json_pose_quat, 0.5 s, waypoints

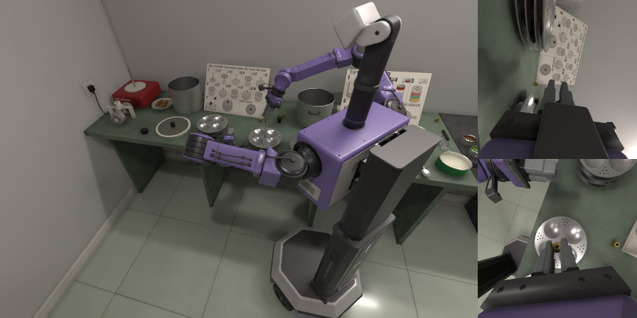R 537 -31 172, 13 41 -91, 95 -30 0, 16. L 606 145 109, 81 -59 -3, 2 -2 100, 13. Base. Camera -289 617 871, 63 -36 -69, -54 -84 -6
{"right": {"position": [0.537, -0.031, 0.172], "rotation": [0.129, -0.787, -0.577, -0.174], "gripper": 0.016}, "left": {"position": [0.606, 0.145, 0.109], "rotation": [0.620, 0.641, 0.322, 0.318], "gripper": 0.013}, "base": [0.000, 0.000, 0.000]}

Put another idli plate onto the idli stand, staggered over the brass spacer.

{"right": {"position": [0.537, -0.032, 0.173], "gripper": 0.000}, "left": {"position": [0.693, 0.218, 0.119], "rotation": [0.546, 0.560, 0.444, 0.437]}}
